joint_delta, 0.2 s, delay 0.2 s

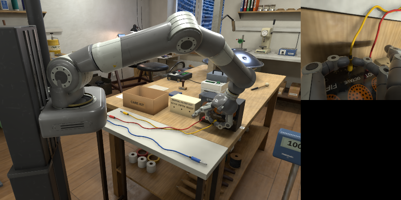R joints 20 66 39 71 -39 74 -137, 679 103 38, -21 31 -93, -58 72 38, 5, tips 0 -16 157, 30 95 176, 0 12 159, -30 98 176. Torso joints 830. Base. Camera 172 -726 522, 20 91 -36, 98 -22 0

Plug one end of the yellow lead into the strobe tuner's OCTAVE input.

R531505536527516426468495t500516491i500500500m500475483r500500500 B500500500
